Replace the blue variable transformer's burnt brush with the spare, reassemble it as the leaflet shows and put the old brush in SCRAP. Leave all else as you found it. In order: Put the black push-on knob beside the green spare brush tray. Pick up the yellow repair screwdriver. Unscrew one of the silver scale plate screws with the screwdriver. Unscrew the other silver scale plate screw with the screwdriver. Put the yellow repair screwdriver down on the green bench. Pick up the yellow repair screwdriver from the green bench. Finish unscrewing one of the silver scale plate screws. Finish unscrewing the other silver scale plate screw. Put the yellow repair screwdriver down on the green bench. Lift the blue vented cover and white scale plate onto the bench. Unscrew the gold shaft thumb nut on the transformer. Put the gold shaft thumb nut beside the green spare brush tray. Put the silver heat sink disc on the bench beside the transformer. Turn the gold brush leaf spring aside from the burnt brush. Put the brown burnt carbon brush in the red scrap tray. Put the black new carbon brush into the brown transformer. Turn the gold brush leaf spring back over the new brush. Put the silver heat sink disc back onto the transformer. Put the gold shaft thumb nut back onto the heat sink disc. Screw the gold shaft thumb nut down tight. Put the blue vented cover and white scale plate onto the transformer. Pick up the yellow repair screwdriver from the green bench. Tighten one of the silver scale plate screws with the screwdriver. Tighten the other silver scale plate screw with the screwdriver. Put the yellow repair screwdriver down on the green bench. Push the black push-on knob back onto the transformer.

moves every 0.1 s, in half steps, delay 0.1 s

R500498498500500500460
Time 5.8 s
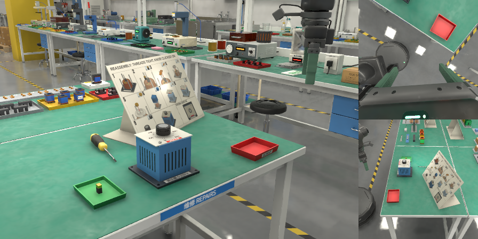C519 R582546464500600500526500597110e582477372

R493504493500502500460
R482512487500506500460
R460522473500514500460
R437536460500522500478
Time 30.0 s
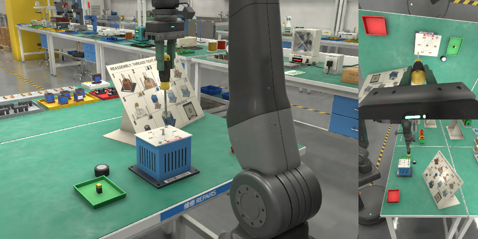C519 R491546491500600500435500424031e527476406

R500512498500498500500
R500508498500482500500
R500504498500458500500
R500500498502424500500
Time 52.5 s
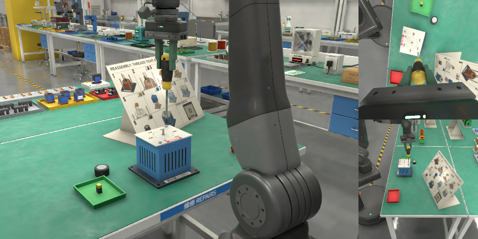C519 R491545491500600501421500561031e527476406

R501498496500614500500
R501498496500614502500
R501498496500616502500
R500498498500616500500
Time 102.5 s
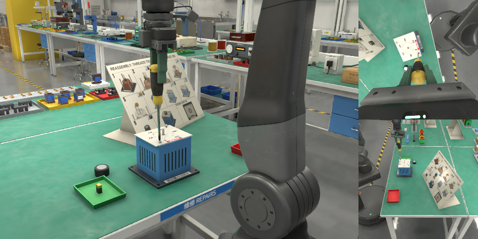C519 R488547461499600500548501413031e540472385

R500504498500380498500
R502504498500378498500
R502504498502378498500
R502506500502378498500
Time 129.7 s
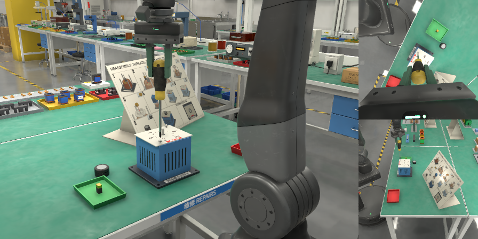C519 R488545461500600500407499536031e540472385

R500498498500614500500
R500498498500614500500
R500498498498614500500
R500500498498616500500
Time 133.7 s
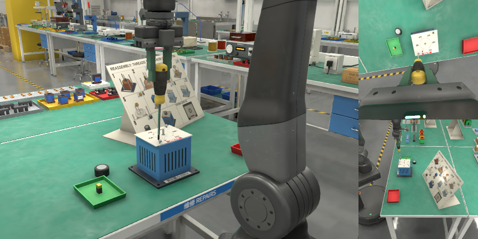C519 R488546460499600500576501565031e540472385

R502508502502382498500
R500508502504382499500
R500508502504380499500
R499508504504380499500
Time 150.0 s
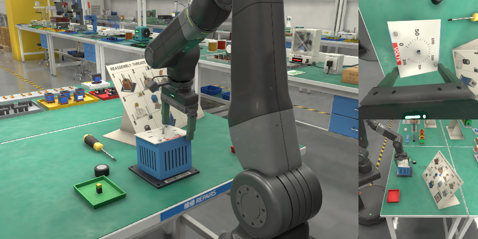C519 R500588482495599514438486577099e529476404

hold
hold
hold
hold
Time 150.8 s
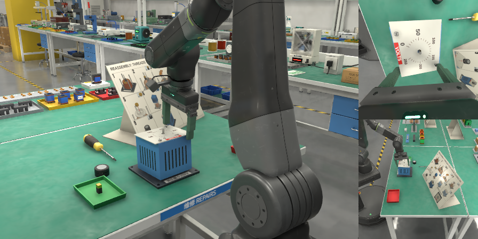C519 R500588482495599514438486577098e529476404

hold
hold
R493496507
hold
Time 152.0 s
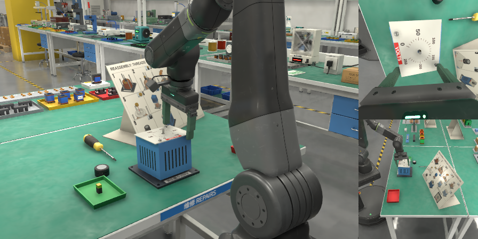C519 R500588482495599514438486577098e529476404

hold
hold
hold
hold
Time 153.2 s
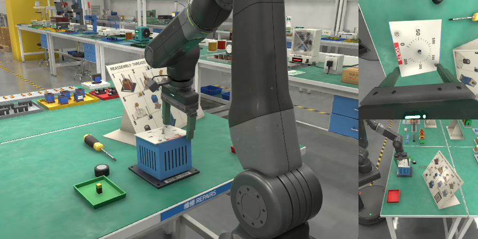C519 R500588482495599515437486577098e529476404

hold
hold
hold
R501498496
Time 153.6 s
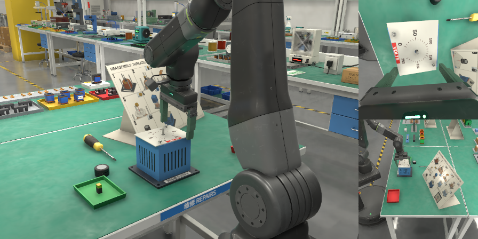C519 R499588483495599516438485577110e529476404

R503496496
R501490496
R500482498
R499476496498500500500
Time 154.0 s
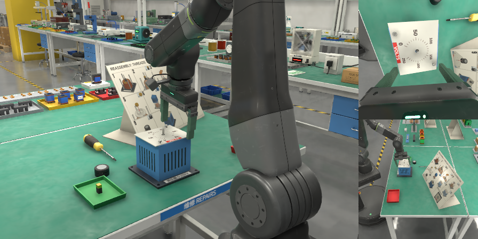C519 R499587482494599516438484577110e529475403

R489478490494500499500
R480482483488500496500
R471486477485500494500
R466490474483500493500
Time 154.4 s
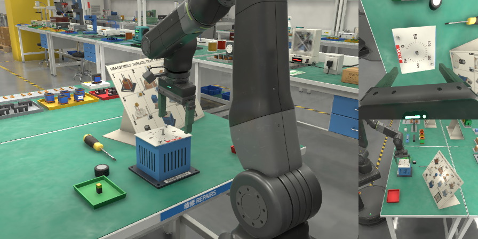C519 R497582481496599511438488577110e529475401

R471494479485500496500
R482498487490500496500
R491498493494500499500
R499498496498500500500
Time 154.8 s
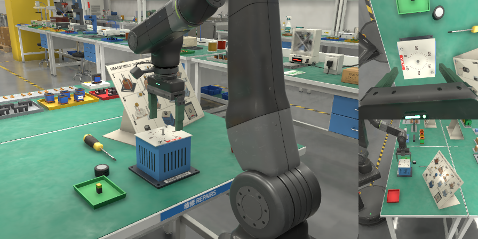C519 R491581477500600501437499578110e526476404

hold
hold
R491498505500504500460
R479496515500512500460
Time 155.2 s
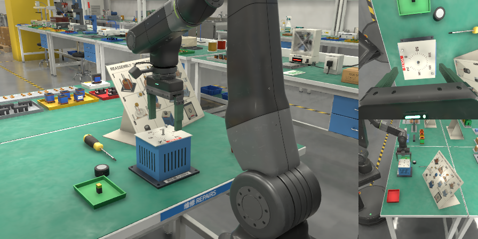C519 R491581476500600500437500578110e526476404

R450498535500532500460
R423498555500550500500
R407502564500556500500
R407506566500558502460
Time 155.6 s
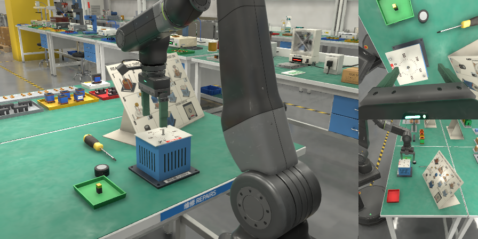C519 R480581484501600500456500590093e519479411

R409514563502558502471
R411522563502558500500
R413532561502558500500
R416542560502560502500
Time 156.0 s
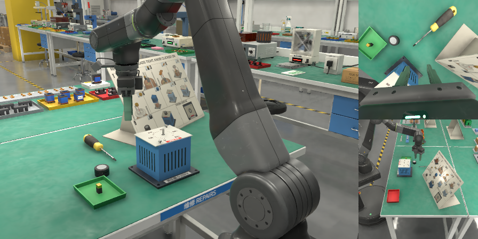C519 R460584498501600500498500600043e504489425

R418546558502560502500
R418546560500558502500
R418546558500558502500
R421546554502556502500
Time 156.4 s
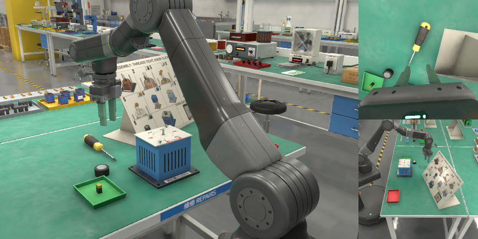C519 R442593511501600500541500591043e489505437

R432540546502548500500
R447532538502538500500
R466520525502526502500
R480510513502514502500
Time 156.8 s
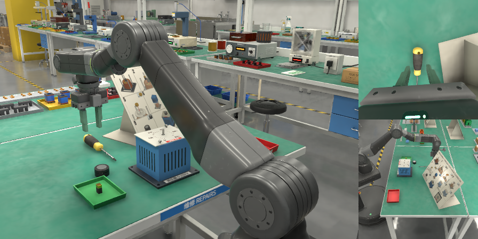C519 R426603521501600500571499570043e478524447

R491502505500506502500
R496500501500502500500
hold
hold
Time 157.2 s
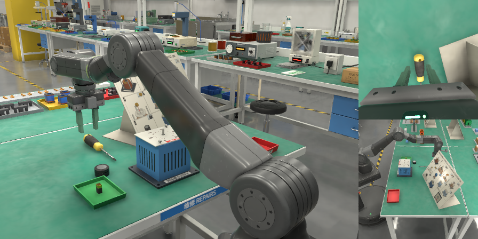C519 R423604524500600500576500565043e476529449

R502496498
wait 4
R502496498
hold
hold
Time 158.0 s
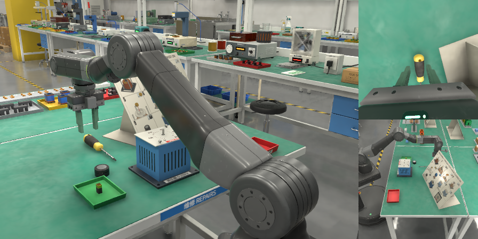C519 R423604524500600500576500565043e476529449

hold
R504510499500504502500
R506522499
R506532501500504500500
R502538498
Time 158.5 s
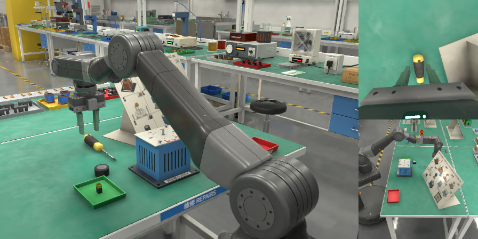C519 R424607524499600500577501564043e476529449

R502538498
R502532498
R502522498
R500512498
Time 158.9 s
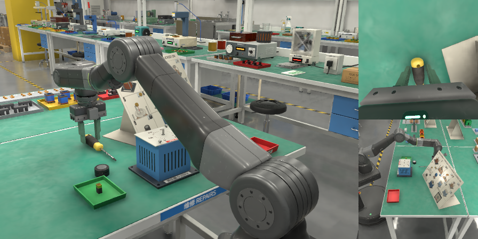C519 R424615524500600500578500563043e475531450

R500504498
hold
hold
hold
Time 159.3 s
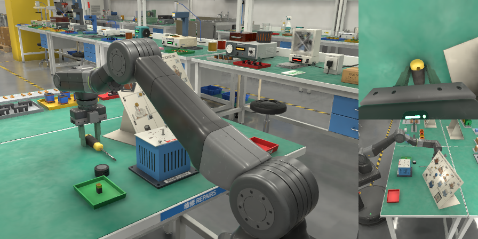C519 R424617524500600500578500563043e475532450

R500496498502500500460
R500496498502500500460
R501498496500500500460
hold
R502498498
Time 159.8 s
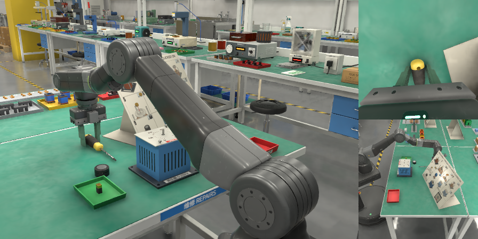C519 R424617524500600500578500563043e475532450

hold
R502498498500500500464
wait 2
R500496498
R500492498
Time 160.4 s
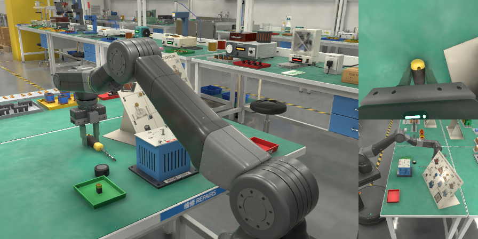C519 R424617524500600500578500563032e475532450

R500484498
R503470496
R503452496502500502500
R504432490504500503500
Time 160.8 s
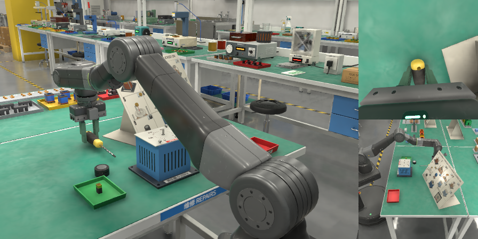C519 R424613524500600500578500563032e475531450

R505412483507500505500
R504396474511500508500
R507384467514500512500
R513394472522500518500
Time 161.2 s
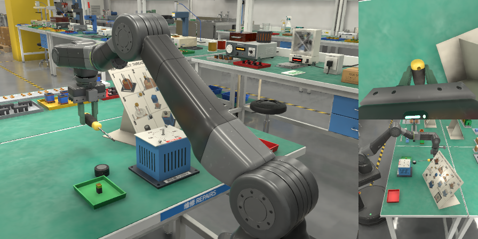C519 R425593520494600507578500563032e480518444

R523418485532500525500
R543444495538500530500
R574458493538500530500
R594468493531498523500
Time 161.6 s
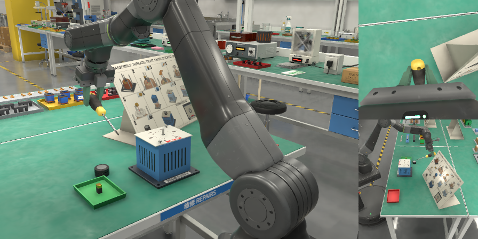C519 R432578518475592530578500563032e494497429

R601474491522500516500
R587484498513500510500
R564494504
R540500506
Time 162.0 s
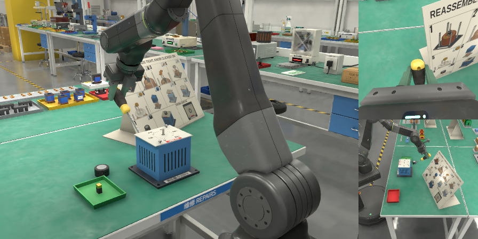C519 R452573517465583542577500564032e511484419

hold
hold
R500498498
hold
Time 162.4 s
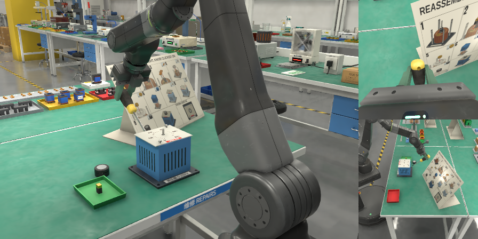C519 R455574518465584542577500564032e513484419

R500498498500500500507
hold
R505498493
R513498484
R518492478498500498500
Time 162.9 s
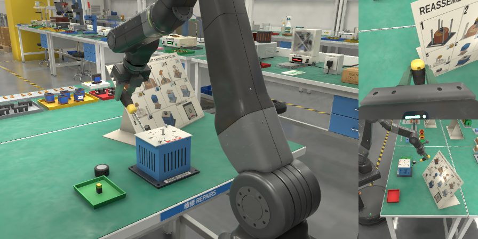C519 R455574518465584542577500564033e513484419

R518482476495500495507
R520472475489500490500
R523462469484500487500
R526456466482500485507
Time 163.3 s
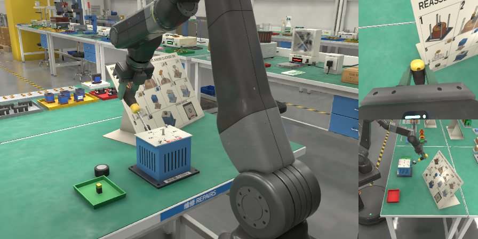C519 R459571514468586539577500564033e516481416

R531458460482500485500
R533458459480500485500
R533460457480500485500
R536466453480500485500
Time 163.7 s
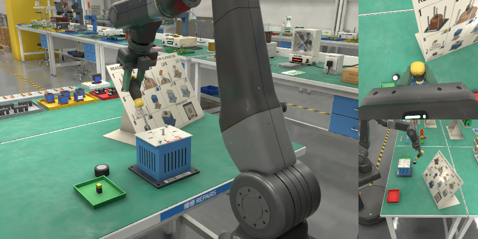C519 R465562506478594527577500564032e519479412

R536470451480500483500
R538474451480500483500
R535480455482500485500
R533484459484500487500
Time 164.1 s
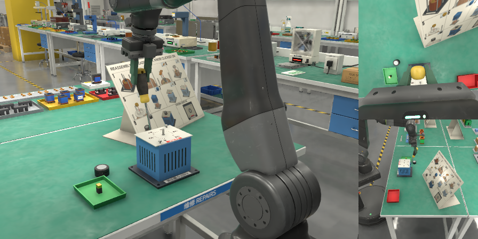C519 R473556496489599514577500564032e522478409

R528488462483500489507
R523492469487500490500
R518494476491500493500
R511496483493500495507
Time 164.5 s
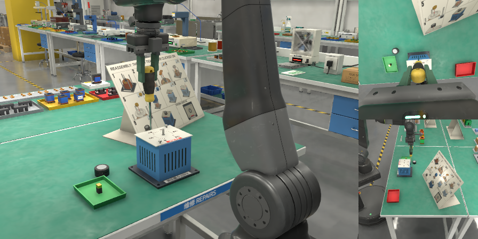C519 R479553489497600503577500564032e523477407

R506498489
R503498492496500497500
hold
hold
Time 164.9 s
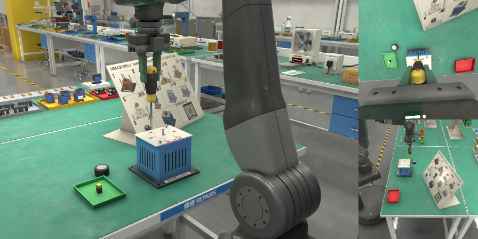C519 R480553487500600500577500564032e523477406

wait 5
R503500496
hold
hold
R500498498
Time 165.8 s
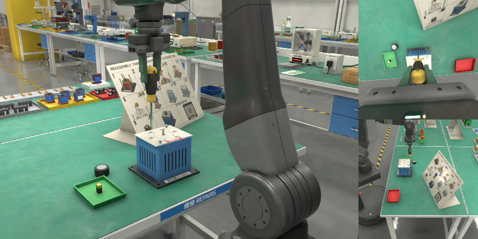C519 R480553487500600500577500564031e523477407

hold
R500498498500500500490
R500494498
R498490500
R498484502
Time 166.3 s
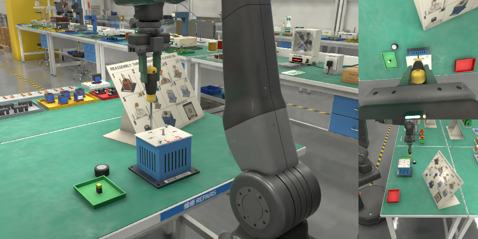C519 R480553487500600500577500564031e523477407

R498478502
R498468502
R498464500
R500472498
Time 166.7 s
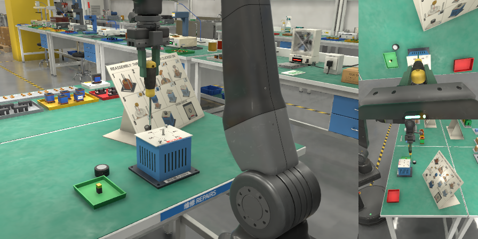C519 R480548488500600500577500564031e523477407

R503482496
R500488498502500500500
R500494498
hold
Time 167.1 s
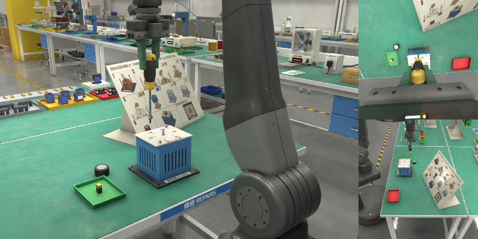C519 R480544488500600500577500564031e523477406

hold
R508490499500498500500
R522482501500492500500
R549488508500480500500
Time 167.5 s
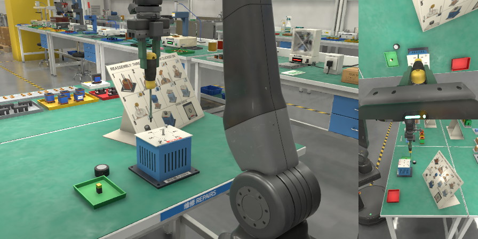C519 R481543488500600500576500565031e524477406

R569500513500472500500
R551508508500478500500
R520510501
R502508498
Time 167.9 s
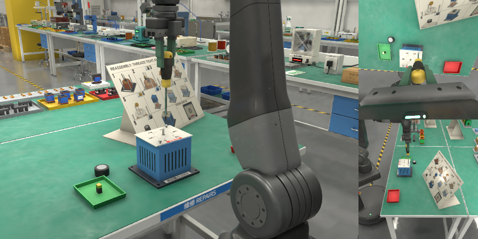C519 R491543490500600500565500576031e527476405

R498504498
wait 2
R500498498
hold
R500500498
R500504498
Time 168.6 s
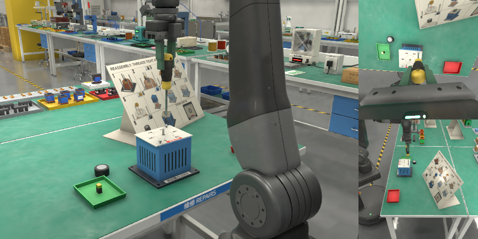C519 R491545491500600500565500576031e527476406

R502508498500498500500
R502510498
R500512498500504500500
R500508498500520500500
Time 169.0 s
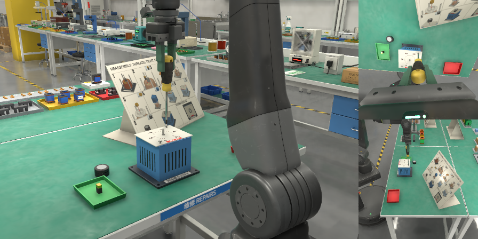C519 R491546491500600500565500576031e527476406

R500506498500540500500
R500506498500570500500
R498506498500594500500
R498506500500606500500
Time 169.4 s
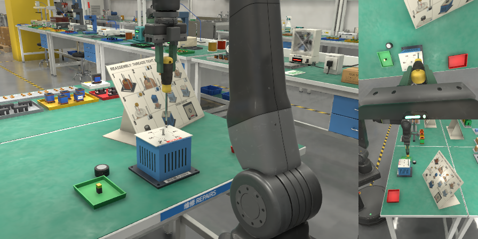C519 R491547491500600500584500554031e527476406

R498506500500608500500
R500506500500608500500
R500504500500608500500
R500504500500608500500
